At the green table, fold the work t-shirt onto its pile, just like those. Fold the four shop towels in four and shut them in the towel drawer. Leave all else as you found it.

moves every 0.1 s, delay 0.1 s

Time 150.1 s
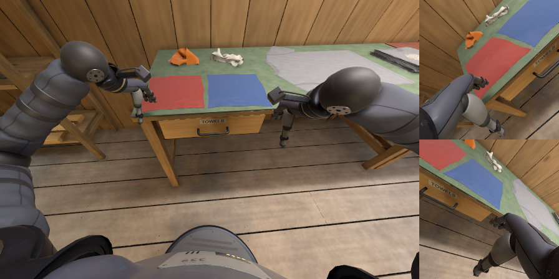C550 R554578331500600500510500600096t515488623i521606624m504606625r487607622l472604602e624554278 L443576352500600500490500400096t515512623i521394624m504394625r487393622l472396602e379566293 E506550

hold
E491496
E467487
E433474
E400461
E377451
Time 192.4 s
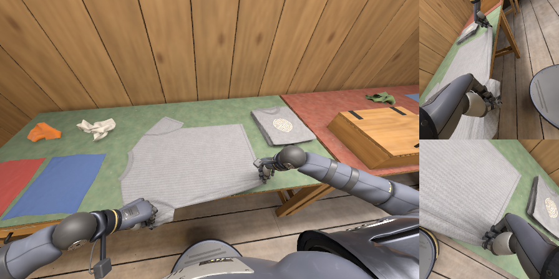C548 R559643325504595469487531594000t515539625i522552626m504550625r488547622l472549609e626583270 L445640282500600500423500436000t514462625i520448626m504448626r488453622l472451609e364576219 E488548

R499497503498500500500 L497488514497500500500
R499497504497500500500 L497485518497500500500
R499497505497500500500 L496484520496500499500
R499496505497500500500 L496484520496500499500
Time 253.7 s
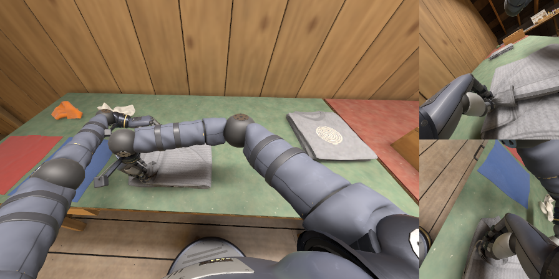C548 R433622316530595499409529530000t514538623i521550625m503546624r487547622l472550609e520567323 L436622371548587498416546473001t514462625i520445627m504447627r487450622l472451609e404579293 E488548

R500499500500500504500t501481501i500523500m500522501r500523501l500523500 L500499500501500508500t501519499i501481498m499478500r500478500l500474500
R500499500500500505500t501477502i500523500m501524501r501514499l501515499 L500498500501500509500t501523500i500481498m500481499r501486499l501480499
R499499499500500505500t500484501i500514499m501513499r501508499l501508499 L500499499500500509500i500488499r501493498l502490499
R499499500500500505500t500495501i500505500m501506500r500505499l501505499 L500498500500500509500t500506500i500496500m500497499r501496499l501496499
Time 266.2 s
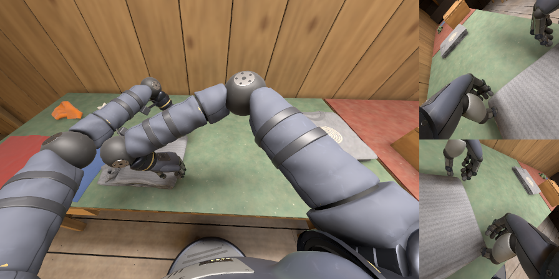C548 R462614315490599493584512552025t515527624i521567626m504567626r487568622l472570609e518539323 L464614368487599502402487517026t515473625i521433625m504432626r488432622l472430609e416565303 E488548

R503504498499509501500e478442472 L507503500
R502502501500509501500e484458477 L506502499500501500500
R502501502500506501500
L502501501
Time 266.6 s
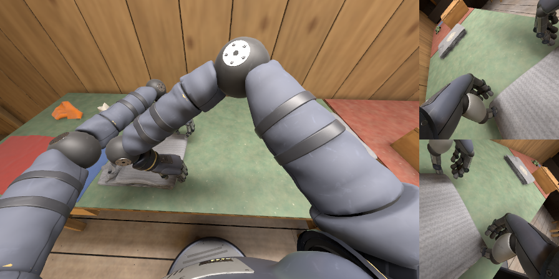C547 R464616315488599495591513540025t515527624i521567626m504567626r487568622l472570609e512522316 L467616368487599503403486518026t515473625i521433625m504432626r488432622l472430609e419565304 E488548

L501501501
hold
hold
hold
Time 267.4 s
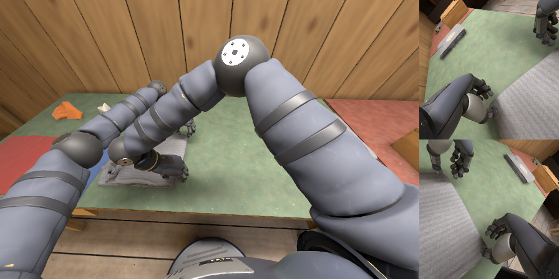C548 R464617315487599494590514541025t515527624i521567626m504567626r487568622l472570609e512523315 L467617368487599502403486518026t515473625i521433625m504432626r488432622l472430609e419566304 E488548

R502515501500492500500e504518509 L502515500
R501517501500494500500e503521509 L501517500
R500516501e501521507 L500516500
R500514500e501518505 L500514500
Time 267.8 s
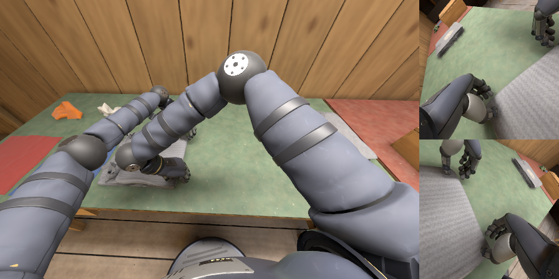C548 R465623316488599493585514550025t515527624i521567626m504567626r487568622l472570609e514530319 L468623368487599502403486518026t515473625i521433625m504432626r488432622l472430609e421568303 E488548

R500510499e501515504 L500511500
R500507500e502513504 L500508500
R500504500
Rt499499501
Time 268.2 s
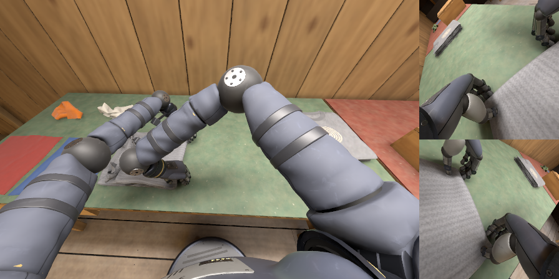C548 R465628316488599493585514550025t515527624i521567626m504567626r487568622l472570609e515536321 L468628369487599502403486518026t515474625i521433625m504432626r488432622l472430609e422570303 E488548

hold
L500502500500500500500
hold
hold
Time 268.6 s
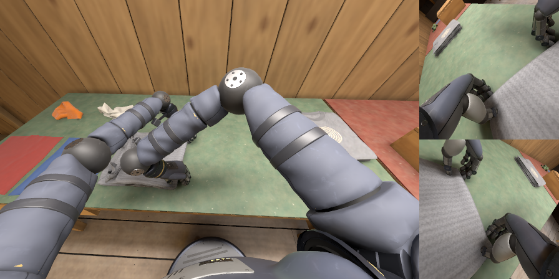C547 R465628316488599493585514550025t515527624i521567626m504567626r487568622l472570609e515537321 L468628369486599503403486518027t515474625i521433625m504432626r488432622l472430609e422571303 E488548

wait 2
Rt500498501
hold
Rt500498500 Lt500499499
hold
Rt500497500
Rt500504500i500494500m500494500r500495500l500495500 L499502501t500496500i500505500m500506500r500505500l500505500
R498503499e498506500 L498502501
R497503498t500505500i500494500m500494500r500495500l500495500e499509501 L497502501i500505500m500506500r500505500l500505500
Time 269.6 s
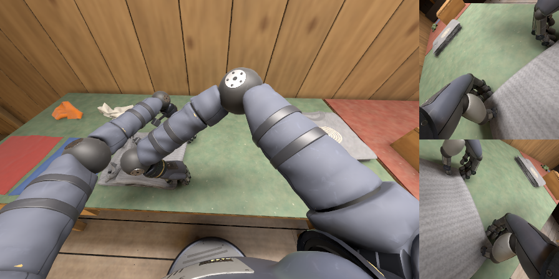C547 R465628316488599493585514550022t515528624i521565626m504565626r487566622l472568609e515537321 L468628369486599503403486518023t515473624i521435625m504435626r488434622l472433609e422571304 E488548

R497503498t500505500i500493500m500494500r500495500l500495500e501510502 L496502501t500496500i500505500m500506499r500505500l501505500
R497503498i500493500m500494500r500495500l500495500e501511502 L496503501t500496500i500506500m500506499r500505500l501505500
R497503498t500504500i500492499m500494500r500494500l500495500e499511501 L496503501t500496500m500506499r500505500l500505500
R497503498t500505500i500491499m500494500r500494500l500495500e499511501 L495503501t500495500i500507499m500506499r500505500l500505500
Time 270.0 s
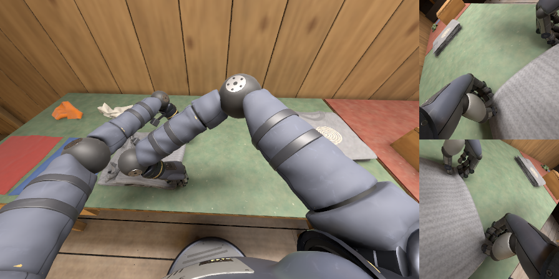C547 R463627315488599493585514550011t515532625i521560627m504558626r487560622l472561609e515540322 L467628369486599503403486518016t515471624i521439626m504440626r488440622l473439609e422570304 E488548

R497503498t500505500i500491499m500494500r500494500l500495500e500509501 L494503501t500499500i500508499m500506499r500505500l500505500
R496504498t499506500i500494499m500493499r500494500l500495500e498510500 L494503501m500506500r500505500l500505500
Rt499501499i500496498m500492498r500494500l501495500e500512501 Li500507500m500506500r500505500l500505500
R497504498t500512496i499488496m501494497r500494500l501493500 L496503501i500508499m500506500r500506500l500505500
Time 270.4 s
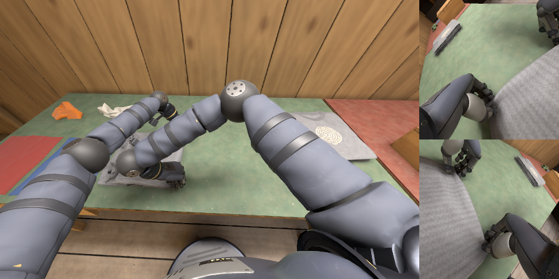C547 R462627315488599493585514550005t515534626i521554627m503552627r487551622l472554609e516545323 L465628369486599503403486518012t515472625i522445626m503445626r488447622l472446609e421570303 E488548

R498504498t502526490i498482493m501491495 Li499508498m501508499r500506500l500505500
Rt504538483i497478490m501489494 Lt500492499m501504498
Rt504538482i498479490 L497503501t501479494i498511495m501507496
Lt503466488i498516493m501509495
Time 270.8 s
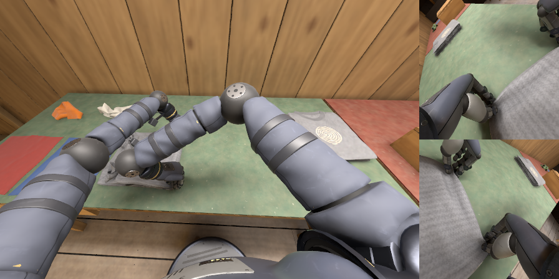C547 R462627315488599493585514550002t516535625i521552626m503551626r487547622l473549609e516545323 L465628369486599503403486518006t516471625i521451625m504450626r487452622l472450609e421570303 E488548

Lt504463484i498518491m501510494
Lt504464484i498519491
Rt504536483i498476489 Lt503464484m500511494
hold
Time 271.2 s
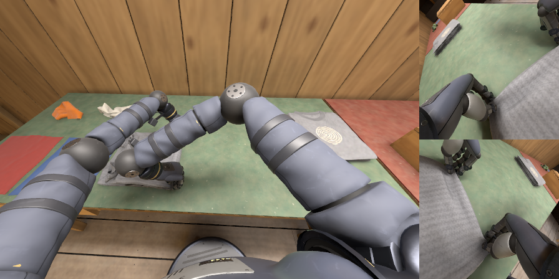C547 R462627315488599493585514550001t516536625i521553626m502551626r487547622l473549609e516545323 L465628369486599503403486518002t516466624i522449626m507450626r487452622l472451609e421570303 E488548

hold
Rm503488494 Lt503466484
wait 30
R501498499501500499500e501508501 L499497501499500499500
R501491499503500498500e507526504 L500490502499500498500e501499501
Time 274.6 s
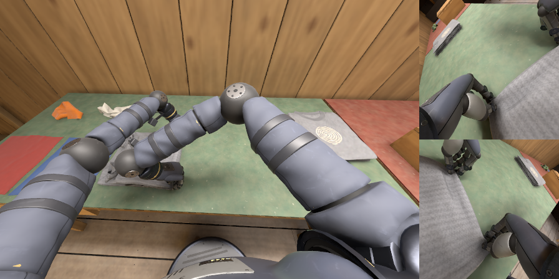C547 R462627315488599493585514550001t516537625i521553626m502551626r487547622l473549609e516545323 L465627369486599503403486518002t517466624i522449626m508450626r487452622l472451609e421570303 E488548

R502483499504500497500e511542504 L501481503499500496500e500493502
R504476500504500497500e508533502 L502475502499500496500e499488503
R505473501504500496500e503503501 L503472502499500496500
R505472501503499496500e497480500 L504472501499500495500
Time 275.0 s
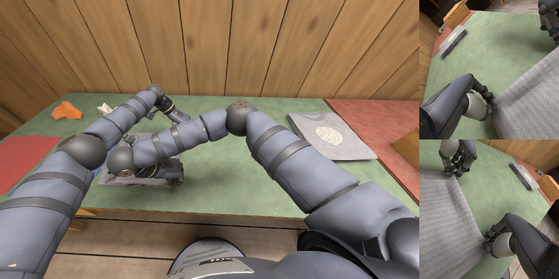C548 R464618315492600499586507551000t516537625i521553626m502551626r487547622l473549609e519557324 L466618370492600501402492518002t517466624i522449626m508450626r488452622l472451609e421566304 E488548

R505472501502499496500 L505472502499500495500
R507473500501500496500e499466499 L505473502499499496500
R510474500500500495500e500463498 L507474502500499496500
R510476500500500496500e502469498 L506476502500500496500i497522489
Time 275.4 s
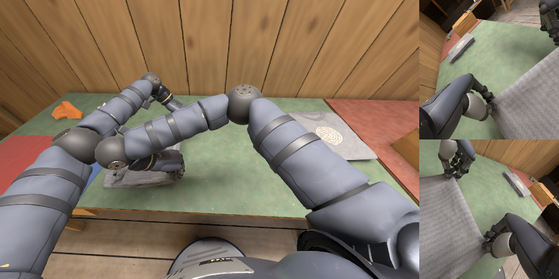C548 R466608315497600501586502551000t516537625i521553626m502551626r487547622l473549609e519547324 L468608370498600500402498518002t517466624i522449626m508450626r488452622l472451609e421563304 E488548

R506485499500500497500e503482499 L504485501
L502495500500500499500
R500500500
hold
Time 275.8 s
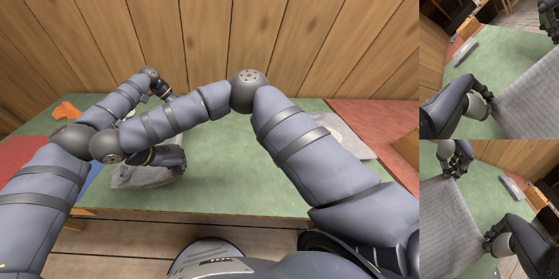C548 R469603315501600501586498551000t516537625i521553627m502551626r487547622l473549609e519538324 L470602371501600500402501518002t517465624i522448626m508450626r488452622l472451609e421561305 E488548

hold
hold
hold
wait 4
R500496500e501497500 L500496500e501496500
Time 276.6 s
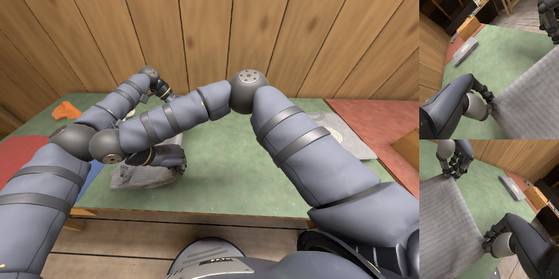C548 R469603315501600501586498551000t516537625i521553627m502551626r487547622l473549609e519538324 L470603371501600500402501518002t517465624i522448626m508450626r488452622l472451609e421561305 E488548

R500490500e501491500 L500490500e501489500
R500483499e501483500 L500483500e501483500
R500478499e501478500 L501478500e500478500
R500474499e501476500 L501474500e500476501
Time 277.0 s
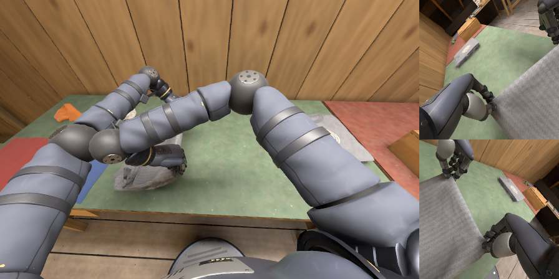C548 R469603315501600501586499551000t516537625i521553627m502551626r487547622l473549609e519540324 L470603371501600500402501518002t517465624i522448626m508450626r488452622l472451609e422562305 E488548

R500476499e501478500 L500475500e500478500
R501477499e501478500 L500477500e500479500
R501480500e501480500 L500480500e500480500
R500483500e501483500 L500482500e501482500
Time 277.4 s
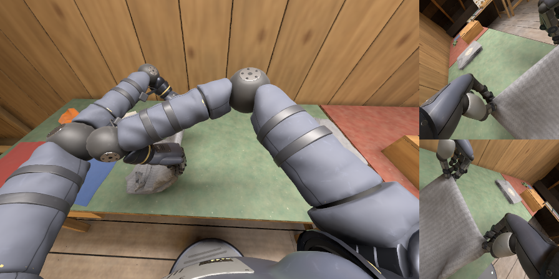C548 R469600315501600501586499551000t516537625i521553627m502551626r487547622l473549609e520538323 L470601371501600500402501518002t517465624i522448626m508450626r488452622l472451609e421561305 E488548

R500482500e500482500 L500482500e501482500
R500480499e500480500 L500480500e501480500
R500478499e500479500 L500479500e500478500
R500479499e500479500 L500479500e500479500
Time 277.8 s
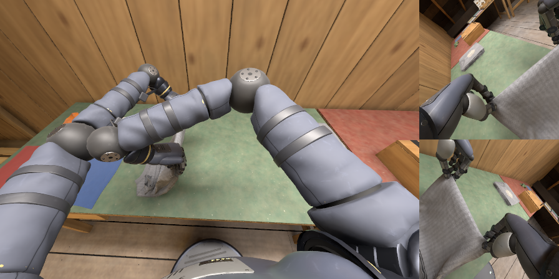C548 R469601315501600501586499551000t516537625i521553627m502551626r487547622l473549609e520538324 L470601371501600500402501518002t517465624i522448626m508450626r488452622l472451609e421560305 E488548

R500480499e501480500 L500479500e500480500
R500481500e501481500 L500481500e501481500
R500480500e501480500 L500480500e501480500
R500480500e501480500 L500480500e501480500
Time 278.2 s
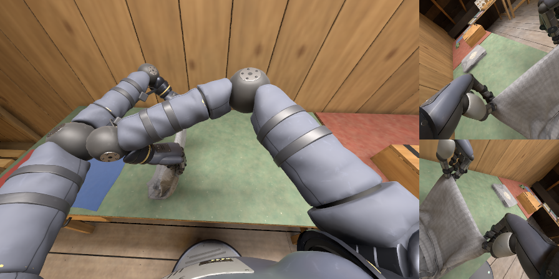C548 R469601315501600501586499551000t516537625i521553627m502551626r487547622l473549609e520539323 L470601371501600500402501518002t517465624i522448626m508450626r488452622l472451609e421561305 E488548

R500481499e500480500 L500480500e500480500
R500484499e500482500 L501484500e501481500
R500490499e500487501 L500489500e500486500
R500496499 L500496500
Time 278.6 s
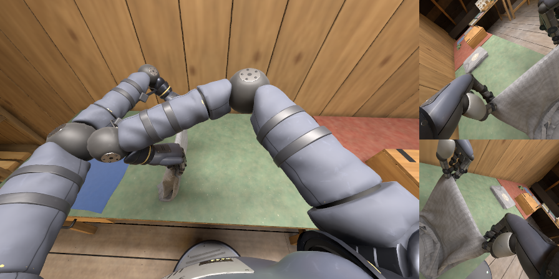C548 R469602315501600501586498551000t516537625i521553627m502551626r487547622l473549609e519539324 L470602371501600500402501518002t517465624i522448626m508450626r488452622l472451609e422561305 E488548

hold
hold
hold
hold
